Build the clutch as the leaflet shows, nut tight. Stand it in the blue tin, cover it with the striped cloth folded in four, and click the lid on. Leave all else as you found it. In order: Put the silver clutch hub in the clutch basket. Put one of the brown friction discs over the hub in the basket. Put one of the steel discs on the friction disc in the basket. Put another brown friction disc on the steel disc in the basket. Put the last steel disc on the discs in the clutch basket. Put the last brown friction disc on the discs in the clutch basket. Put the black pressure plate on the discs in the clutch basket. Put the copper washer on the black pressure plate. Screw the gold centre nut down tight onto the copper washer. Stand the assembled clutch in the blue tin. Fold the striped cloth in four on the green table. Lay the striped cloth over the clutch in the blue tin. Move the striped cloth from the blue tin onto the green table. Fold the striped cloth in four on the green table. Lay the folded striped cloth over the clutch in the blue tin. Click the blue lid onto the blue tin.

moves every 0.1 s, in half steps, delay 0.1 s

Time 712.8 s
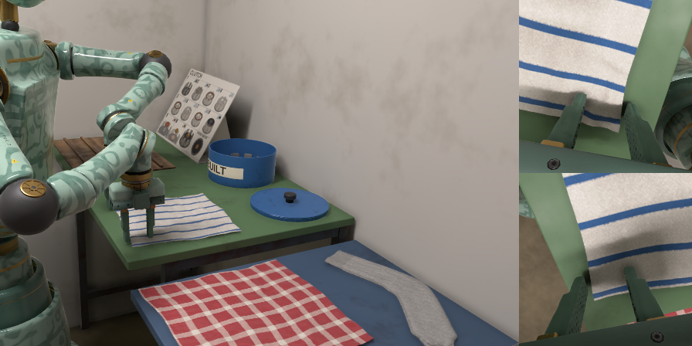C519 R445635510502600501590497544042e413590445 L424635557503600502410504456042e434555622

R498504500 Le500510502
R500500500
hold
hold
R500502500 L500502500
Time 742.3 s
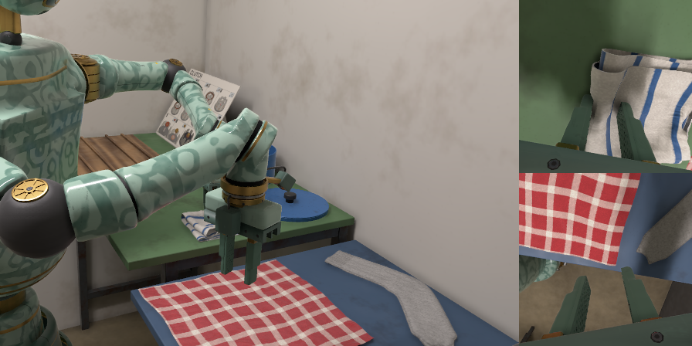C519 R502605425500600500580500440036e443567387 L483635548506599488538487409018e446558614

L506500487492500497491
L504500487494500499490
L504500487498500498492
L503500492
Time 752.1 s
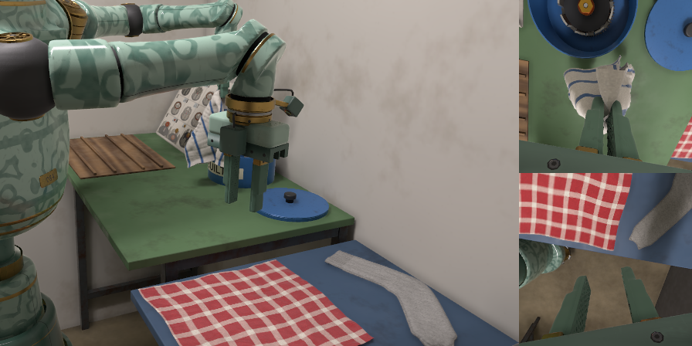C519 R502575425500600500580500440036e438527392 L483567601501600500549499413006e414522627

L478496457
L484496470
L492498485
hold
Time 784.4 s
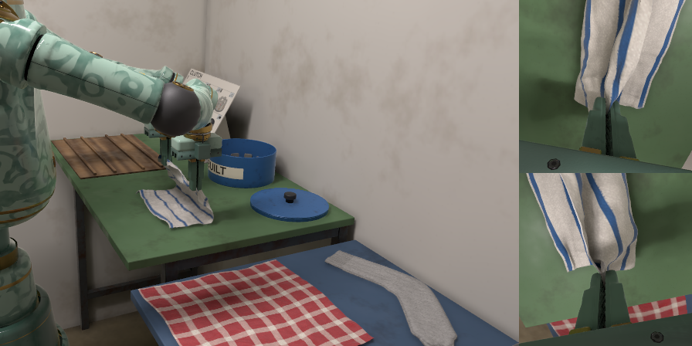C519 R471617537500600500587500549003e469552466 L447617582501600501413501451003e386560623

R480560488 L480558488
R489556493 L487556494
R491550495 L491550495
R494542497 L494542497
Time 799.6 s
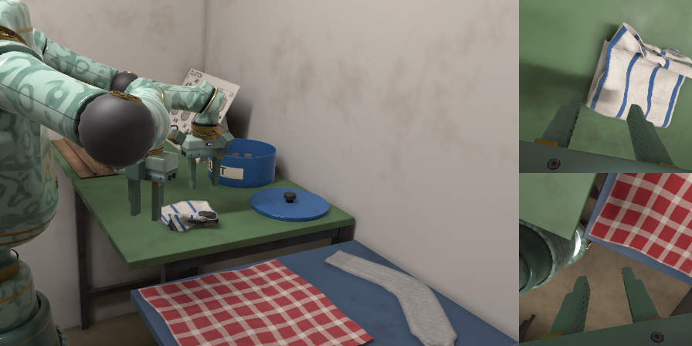C519 R456605476500600500592500462036e462544404 L478615552501600501412501452050e419566596

R500500500
hold
hold
hold
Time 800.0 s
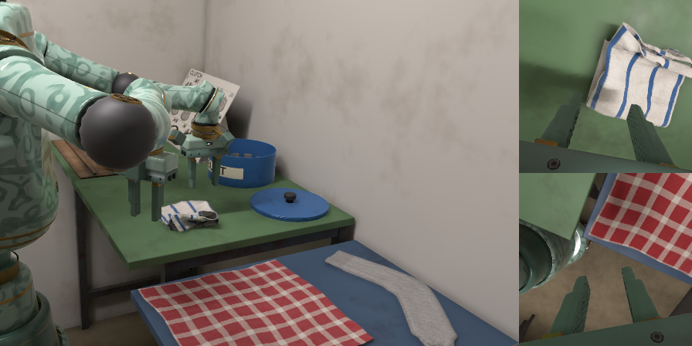C519 R456605476500600500592500462036e462544404 L478615552501600501412501452050e419566596

hold
L498500502 B500500499
L497500504500498500500 B500500498
L495500507 B500500496
L495500507500498500500 B501500495
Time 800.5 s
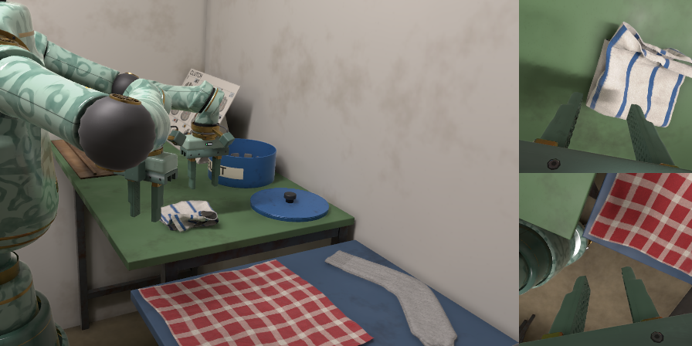C519 R456605475500600500592500461036e461544404 L477615553501600501413501451050e419567596

L493500509500498500500 B501500493
L492500513500496500500 B501500491
L490498515500496500500 B501500490
L488498518500496500500 B501500489
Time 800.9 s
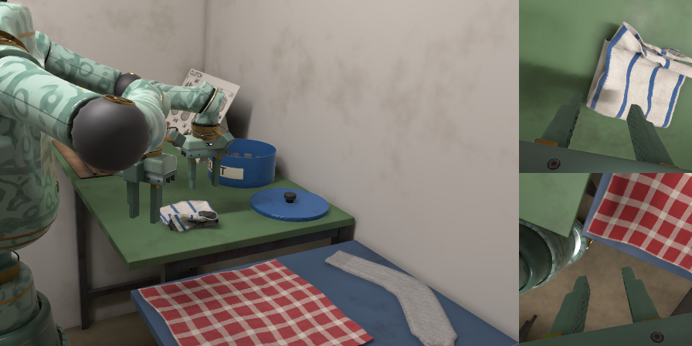C519 R456605473500600500591500459036e459544402 L478615553501600501413501451050e421567598

L488500520500494500500 B501500487
L487500522500494500500 B501500485
L485498524500494500500 B501500484
L483498526500494500500 B501500483
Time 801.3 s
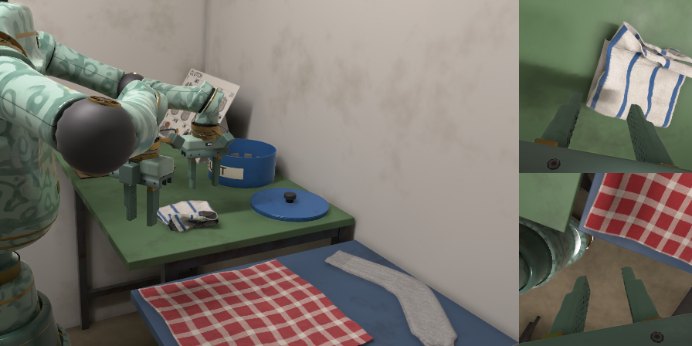C519 R455605469500600500589500455036e455544398 L478615553501600501412502452050e422567600

L483500526500492500500 B501500482
L482500529500492502500 B502500481
L482500531500492502500 B502499480
L480498533500492500500 B502499479
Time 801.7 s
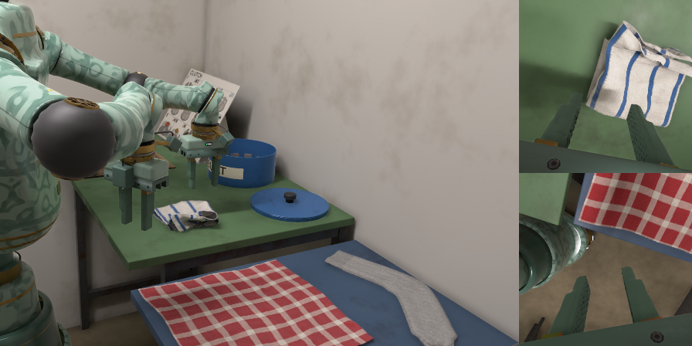C519 R454605465500600500587500450036e450544393 L478615553501600501413501452050e425566603

L478500533502492500500 B502500477
L478498533500490500500 B502500477
L478500535500490500500 B502500476
L479500537500490500500 B502500476
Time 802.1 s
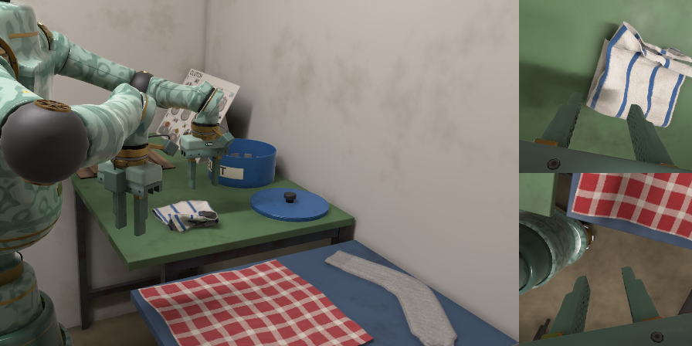C519 R452605459500600500583500445036e443544388 L478615553501600501413502451050e428566606

L477500537500490500500 B502500475
L477498537500490502500 B502500475
L477498537500490502500 B502500475
L477498537500490500500e474502532 B502500474
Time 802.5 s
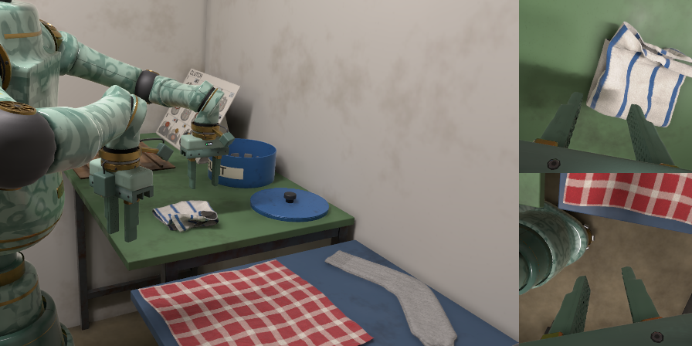C519 R449605453500600500579500439036e436544383 L478615552501600501413501452050e432565609

L475500540500490500500 B502499474
L477500539502490500500 B502499474
L477500539502490500500 B502500475
L477500537500490502500 B502500475
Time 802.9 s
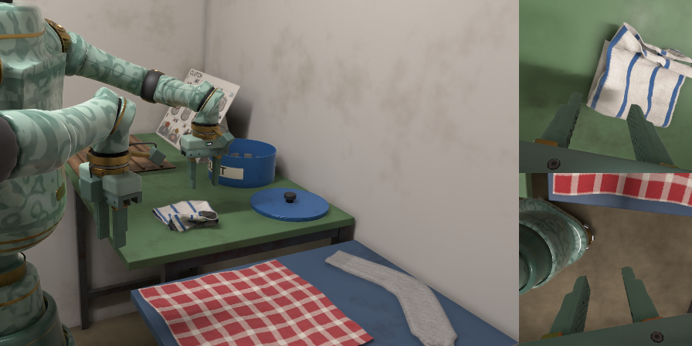C519 R446605447500600500574500433036e427544378 L478615552502600501412502452050e435565611

L477498537500490502500 B502500475
L477498537500490500500 B502500475
L476500535500490500500 B502500475
L478500535500492500500 B502500476
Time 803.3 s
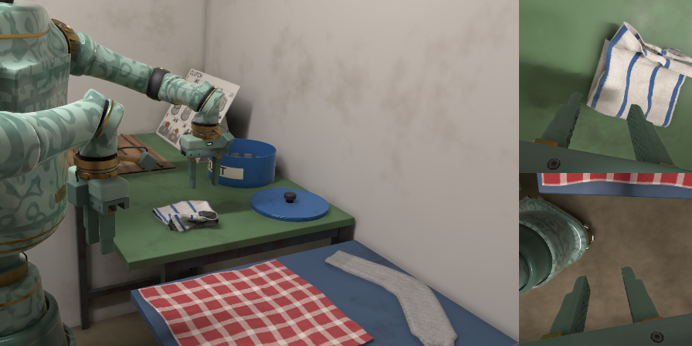C519 R443605441500600500569500428036e419544374 L478615552501600501413502452050e438563613

L480498533500492500500 B502500477
L480498533500492500500 B502500478
L480500533500492500500 B502500479
L482500531500492500500 B502500480
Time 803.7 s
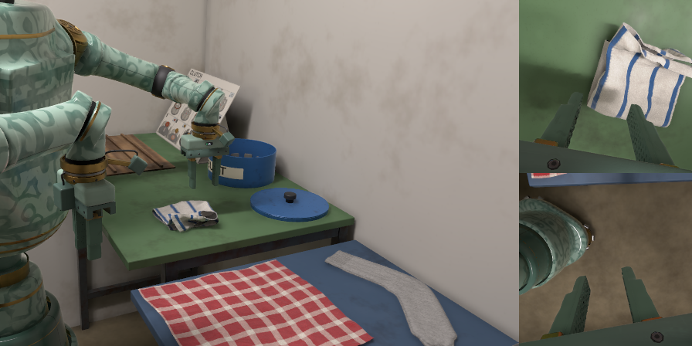C519 R439605437500600500564500423036e411544371 L478615552501600501412502452050e441562615

L484498528500492502500 B502499481
L483498526500492502500 B501499482
L485500526500492500500 B501500483
L485500524500494500500 B501500484
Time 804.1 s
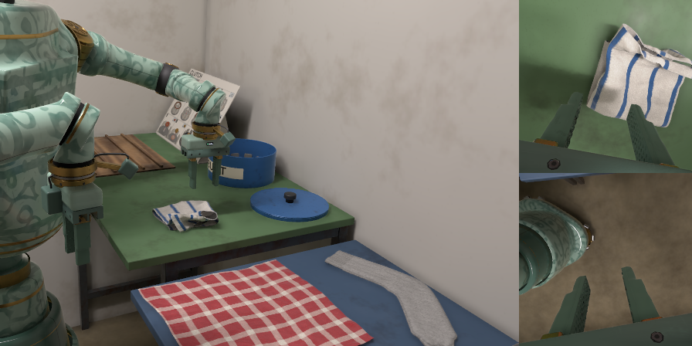C519 R436605433500600500560500420036e405544368 L478615552501600501412501452050e443560616

L487500522500496500500 B501500485
L488500520502496500500 B501500487
L490498517502496500500 B501500489
L490498515500496500500 B501500490
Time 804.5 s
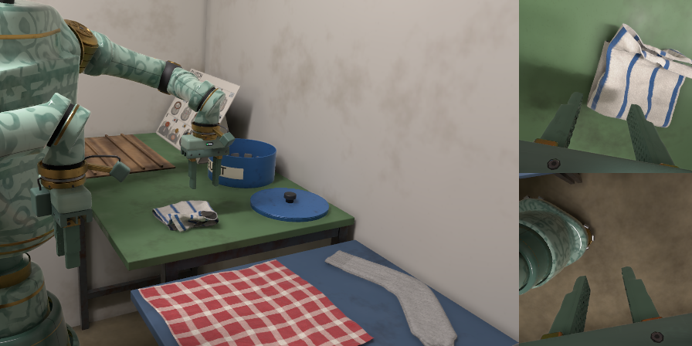C519 R434605430500600500557500418036e400544367 L478615552501600501412502452050e445559616

L492500513500496500500 B501500491
L493500511 B501500493
L495500507500498500500 B501500495
L497498504 B500500497
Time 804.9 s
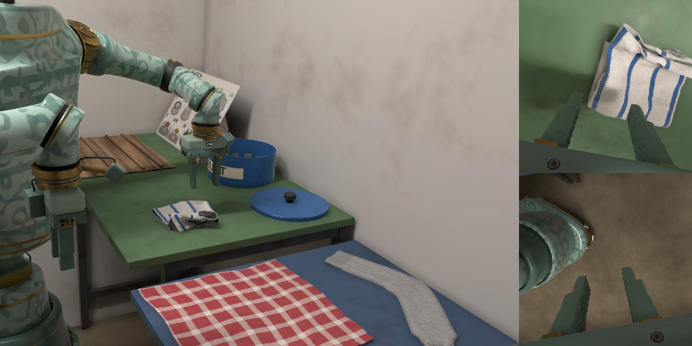C519 R433605429500600500555500417036e397544366 L478615552501600501412502452050e446558617

hold
L498498502
hold
hold
